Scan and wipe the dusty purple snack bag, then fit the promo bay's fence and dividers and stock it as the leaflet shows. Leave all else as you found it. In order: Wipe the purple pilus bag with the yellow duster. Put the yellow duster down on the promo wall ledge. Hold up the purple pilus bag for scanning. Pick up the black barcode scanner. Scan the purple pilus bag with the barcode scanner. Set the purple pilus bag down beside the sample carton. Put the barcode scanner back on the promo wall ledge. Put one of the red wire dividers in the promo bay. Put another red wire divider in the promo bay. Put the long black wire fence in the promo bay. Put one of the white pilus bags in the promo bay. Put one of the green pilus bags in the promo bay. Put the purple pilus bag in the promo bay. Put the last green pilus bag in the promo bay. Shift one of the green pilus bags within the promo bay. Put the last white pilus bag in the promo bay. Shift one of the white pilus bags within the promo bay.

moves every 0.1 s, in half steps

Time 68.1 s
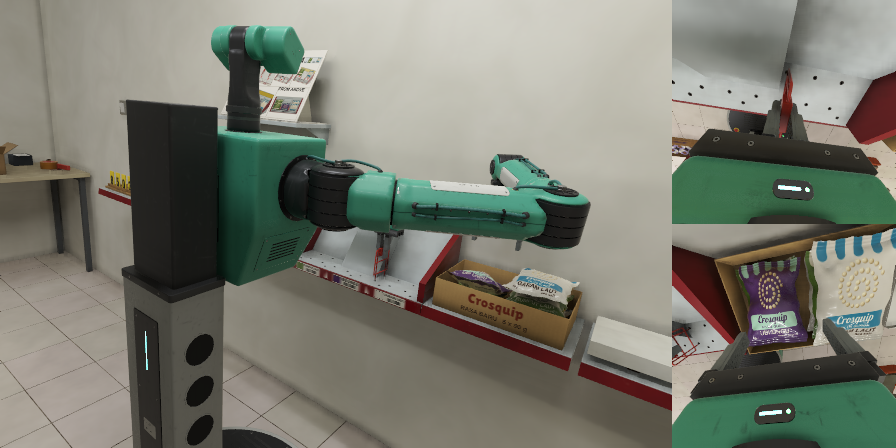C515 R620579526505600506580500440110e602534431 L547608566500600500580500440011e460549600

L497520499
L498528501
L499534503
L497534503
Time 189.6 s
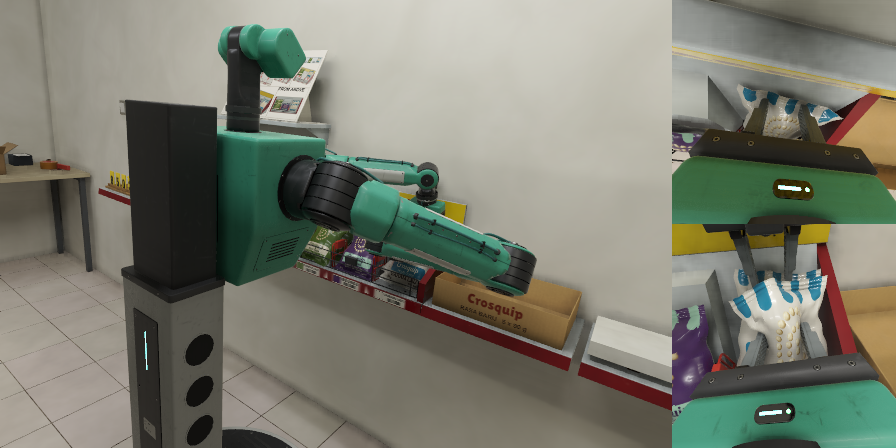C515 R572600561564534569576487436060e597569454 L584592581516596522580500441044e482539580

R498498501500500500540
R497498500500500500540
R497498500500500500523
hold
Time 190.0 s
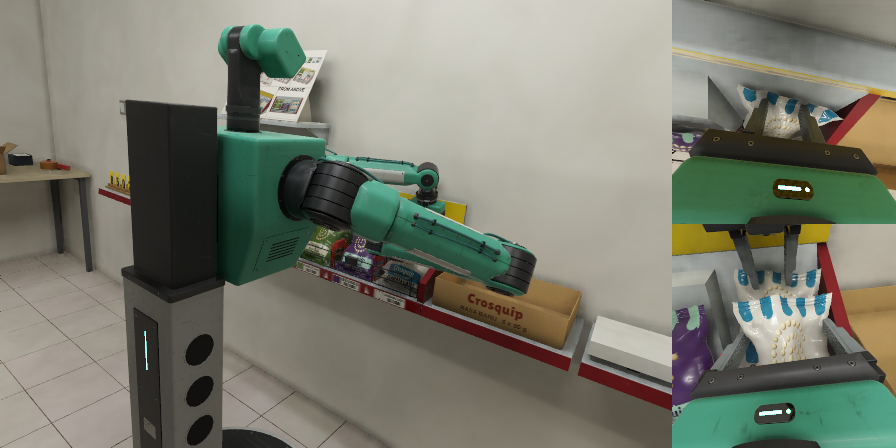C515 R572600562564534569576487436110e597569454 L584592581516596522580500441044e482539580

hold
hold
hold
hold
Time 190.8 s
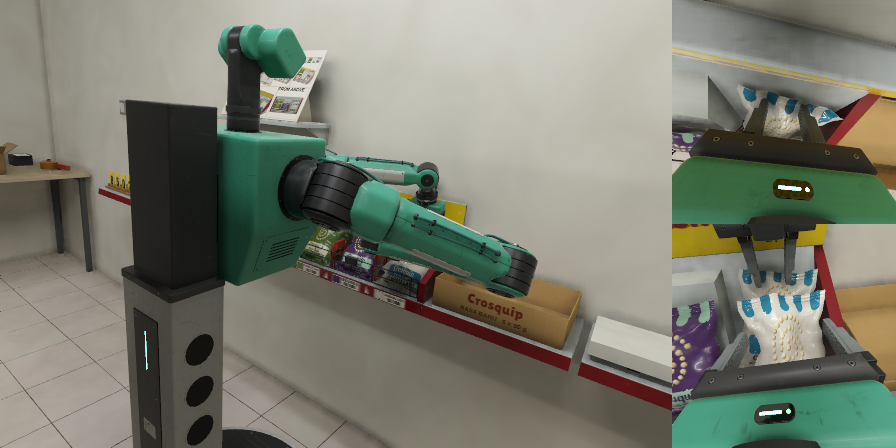C515 R568598556564534569576487436110e597570453 L584592581516596522580500441044e482539580

R467476462496500505500e504492492
R475472466491498514500e509476488
R486472471484498522500e512466483
R495472476480498527500e512464479
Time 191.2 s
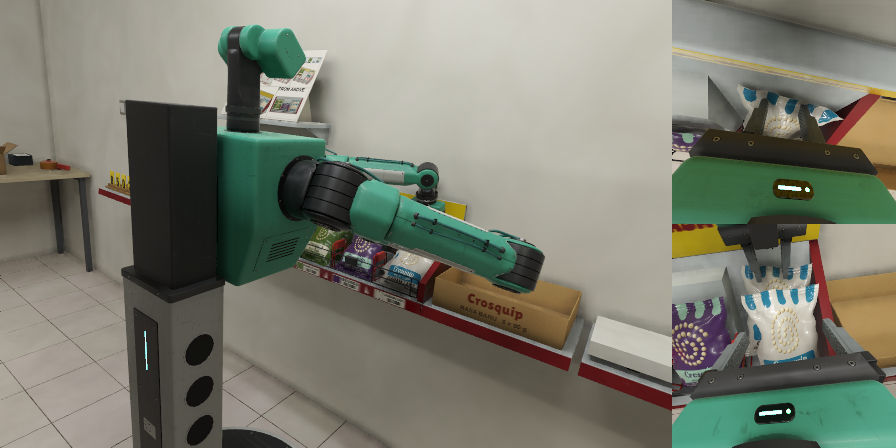C515 R563593549558547566578491438110e598566450 L584592581516596522580500441044e482539580

R498472481479498528500e513460478
R500472483480498530500e512456479
R500476487482498526500
R500482490487498520500
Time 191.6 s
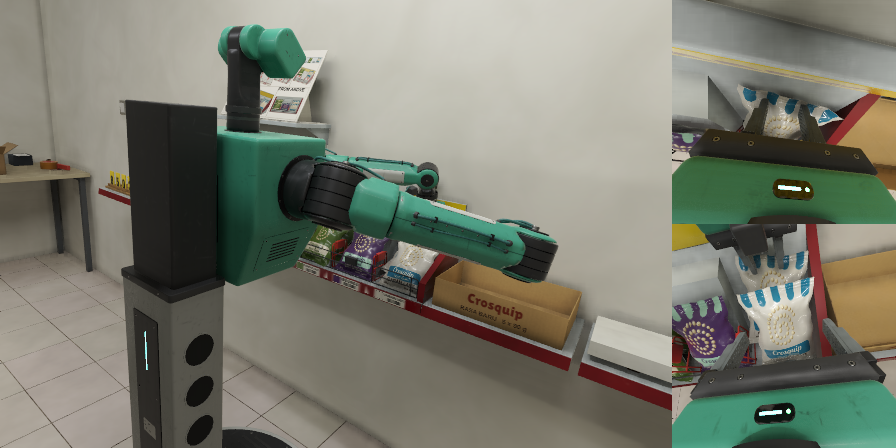C515 R564587546546566559580499440110e601557446 L584592581516596522580500441044e482539580

R500488493493498510500
R498494497498500504500
hold
hold
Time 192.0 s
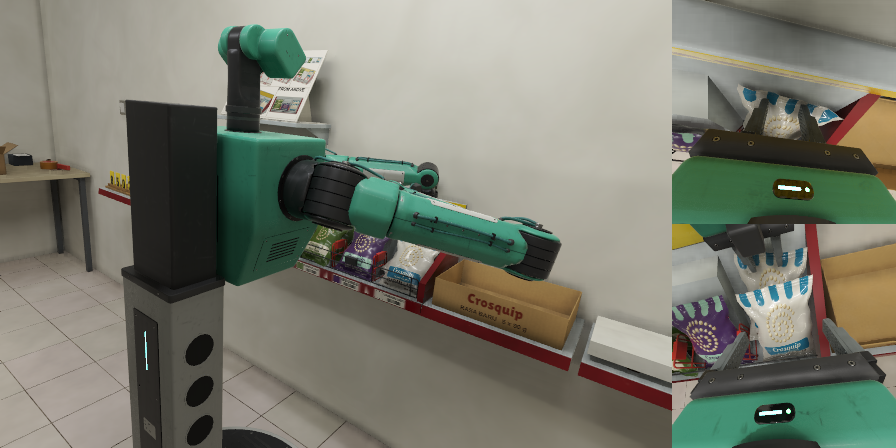C515 R564586545543569558580500440110e601556445 L584592581516596522580500441044e482539580

hold
hold
hold
hold
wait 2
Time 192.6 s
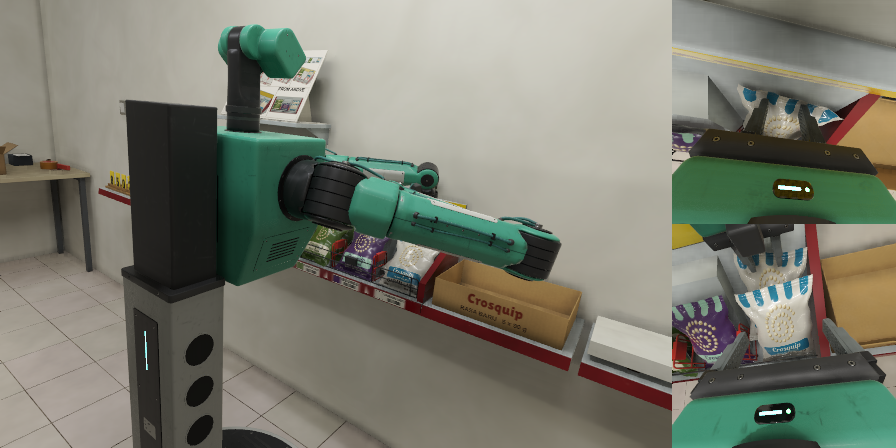C515 R564587545543569558580500440110e601556445 L584592581516596522580500441044e482539580

R510496480495500504500
R524490459489500508500 L496496501
R542484436484500512500 L490484493
R550480420479500516500 L484470485
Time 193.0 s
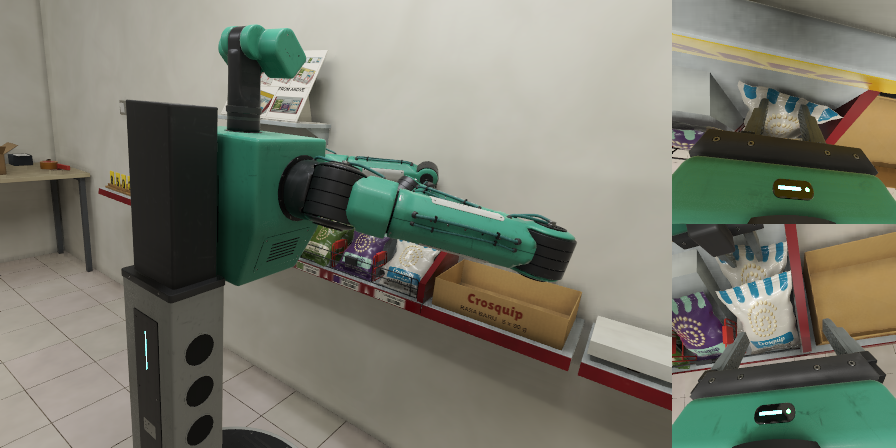C515 R571585535538577551580500440110e601551434 L583591580516596522580500441044e481539581

R556478411478500517500 L474448475
R556478411476500515500 L462434469502500499540
R554480412476500515500 L434442475502500499540
R554480415478500517500 L407462482500500500540
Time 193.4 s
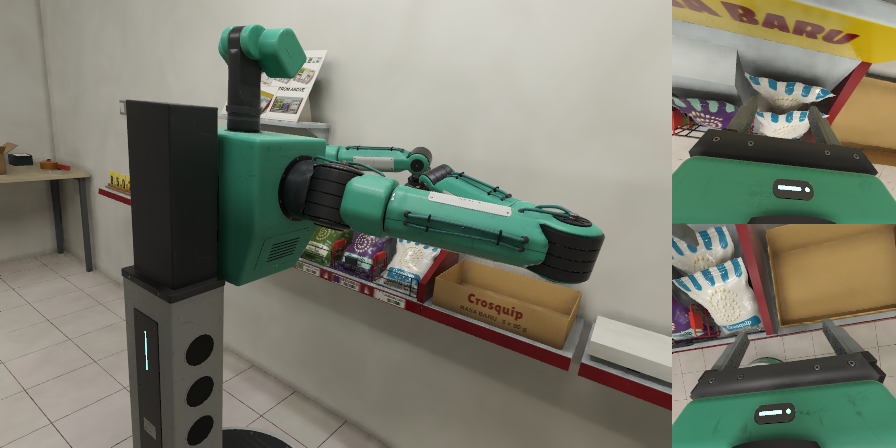C515 R583581516528588537580500440110e597542411 L573579575517596523580500441084e476534588

R541482432482500513500 L390482493498500501536
R528486451487500510500 L385492496
R515492476 L384496499e420496560
L383496497e421494554
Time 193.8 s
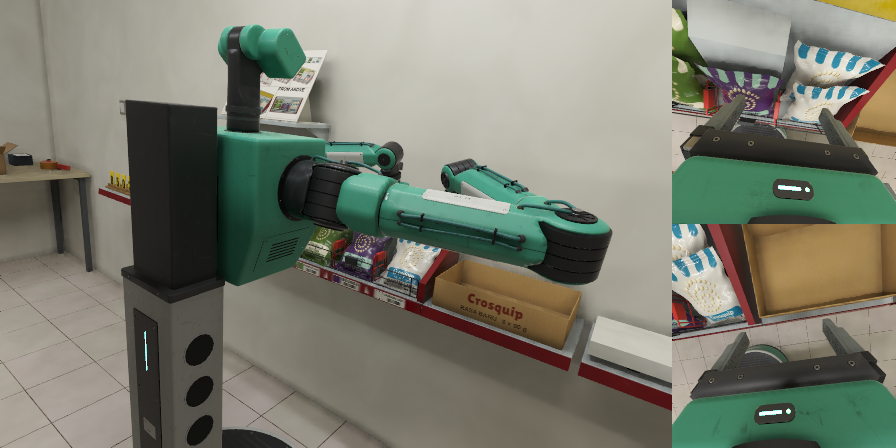C515 R589578508522593531580501440110e593538400 L549578574517596523580500440110e459534602

R499498498 L382496496e420500547
L380498497501500502500e418504544
L382498499e419506538
L385494496e416502535
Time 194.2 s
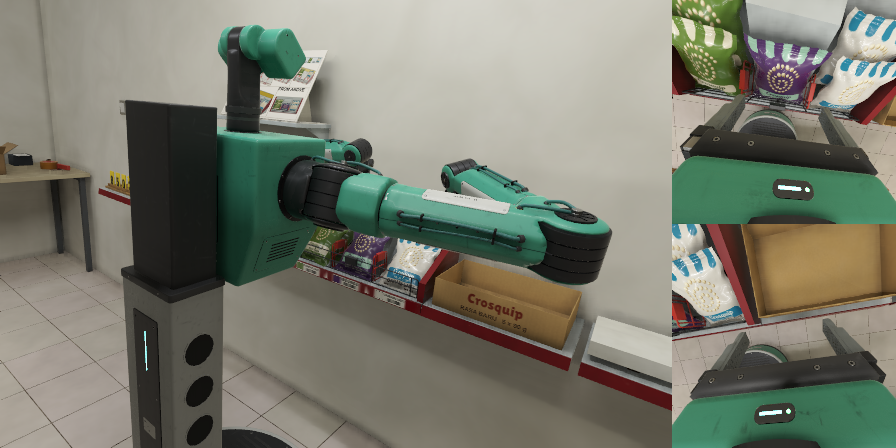C515 R589578508522593531580501440110e593538400 L525577573517596523580500440110e441534611

L382498496e414506532
L389498498e418502524
L409500498
L433498498
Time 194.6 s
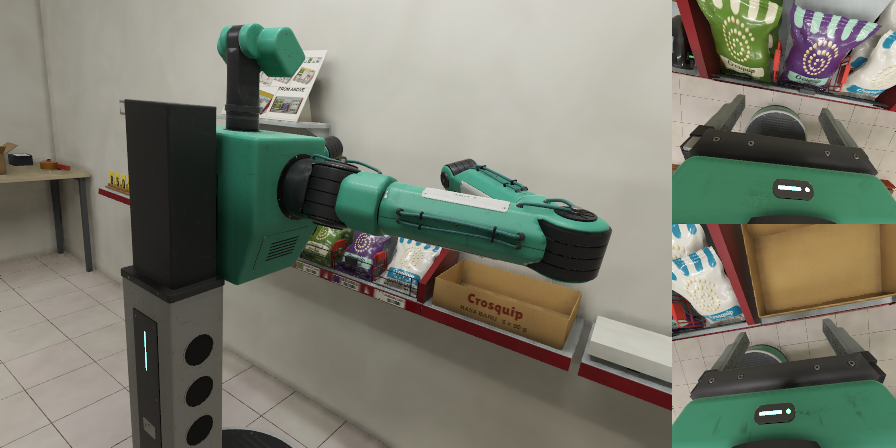C515 R589578508522593531580500440110e593538400 L504577572517596523580500440110e424534617

L463498498
hold
hold
hold
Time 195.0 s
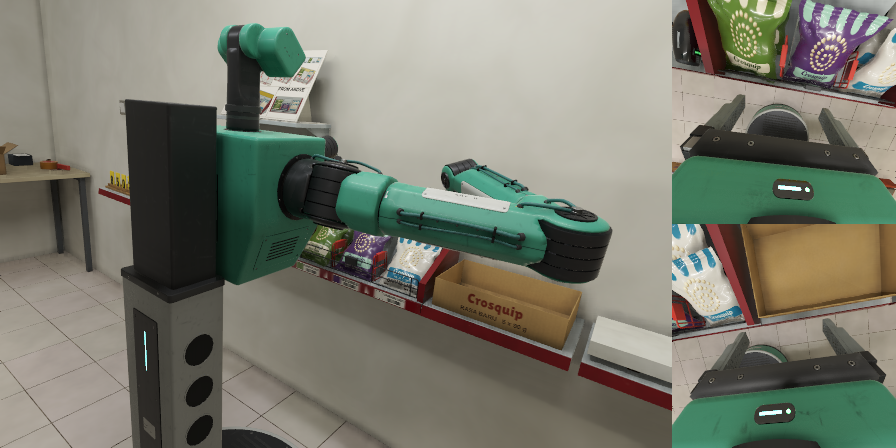C515 R589578507522593531580500440110e593538400 L502577572516596523580500440110e421535617

hold
hold
hold
hold
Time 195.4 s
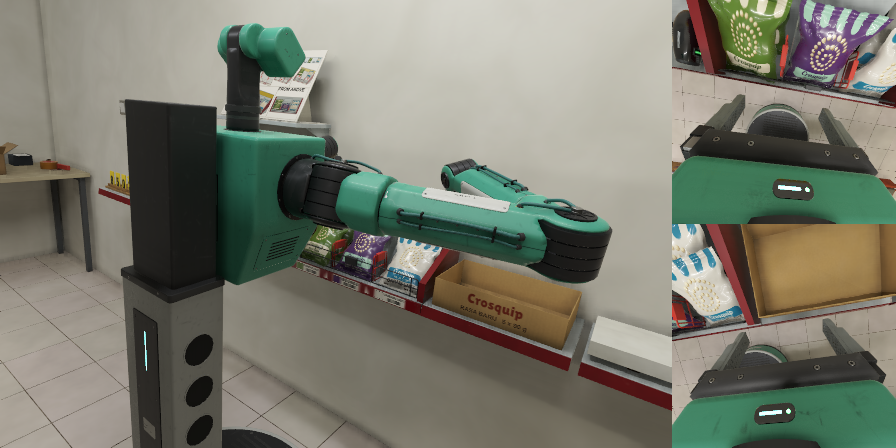C515 R589578508522593531580500440110e593538400 L502577572516596523580500440110e421535617

hold
hold
hold
hold
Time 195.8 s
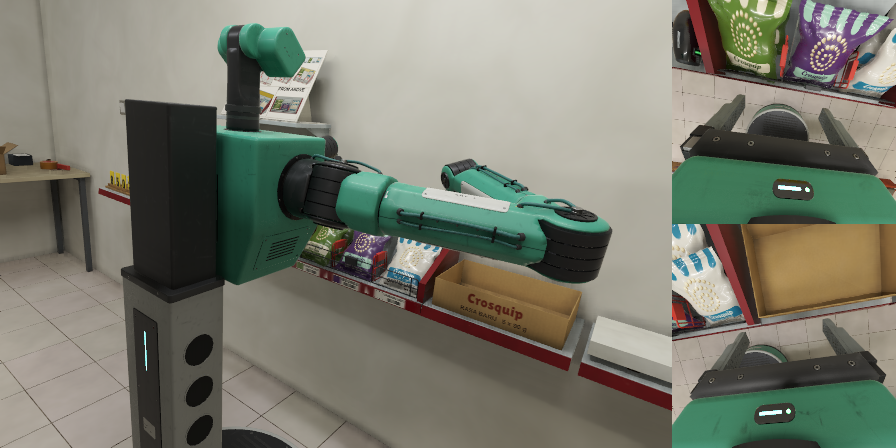C515 R589578508522593531580500440110e593538400 L502577572516596523580501440110e421535617

done
